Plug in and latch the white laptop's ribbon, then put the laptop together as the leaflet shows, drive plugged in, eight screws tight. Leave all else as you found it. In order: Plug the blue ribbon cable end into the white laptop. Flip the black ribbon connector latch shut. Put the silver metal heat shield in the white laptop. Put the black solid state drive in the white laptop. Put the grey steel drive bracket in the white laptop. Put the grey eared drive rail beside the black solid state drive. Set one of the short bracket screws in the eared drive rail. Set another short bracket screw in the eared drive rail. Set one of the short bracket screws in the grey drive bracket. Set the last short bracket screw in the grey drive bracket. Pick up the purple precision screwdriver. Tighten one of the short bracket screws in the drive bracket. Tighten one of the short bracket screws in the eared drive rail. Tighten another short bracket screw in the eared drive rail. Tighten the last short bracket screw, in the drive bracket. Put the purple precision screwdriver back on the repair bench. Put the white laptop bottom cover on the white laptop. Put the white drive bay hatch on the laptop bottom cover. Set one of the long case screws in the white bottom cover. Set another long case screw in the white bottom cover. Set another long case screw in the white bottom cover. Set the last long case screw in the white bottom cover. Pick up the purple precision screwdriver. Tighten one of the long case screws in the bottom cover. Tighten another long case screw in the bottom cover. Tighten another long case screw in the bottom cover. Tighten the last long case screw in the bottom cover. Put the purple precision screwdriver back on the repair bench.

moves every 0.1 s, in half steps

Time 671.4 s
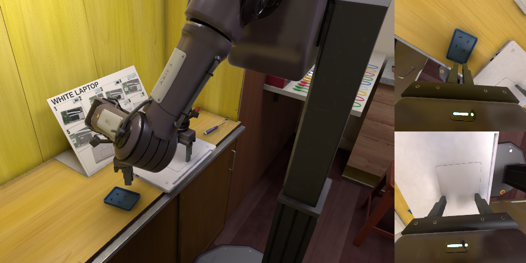C532 R494680486500600500584500446070e547571524 L457665432500600500505500600010e484578363

R506504499
R506504499500500500496
hold
R506504499500500500497
hold
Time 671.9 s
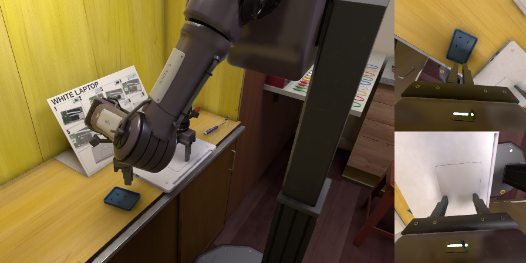C532 R494680486500600500584500446060e547571524 L457665432500600500505500600010e484578362

hold
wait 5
R504492501
R504480501
R502468502
R502464500
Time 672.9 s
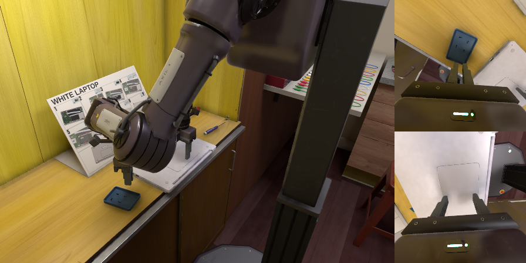C532 R495676486500600500584500446060e548570526 L457665432500600500505500600010e484578362

R502472500
R502482500e505500503
R502490500
hold
hold
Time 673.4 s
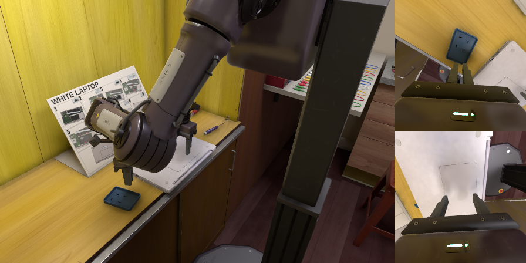C532 R495672486500600500584500446060e549569528 L457665432500600500505500600010e484578362

hold
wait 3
R517494504500504500500 L504486499
R537488509500512500500 L503472497500500502500
R558484514502540502500 L503466495
R575480515505570503500 L503466497500500502500
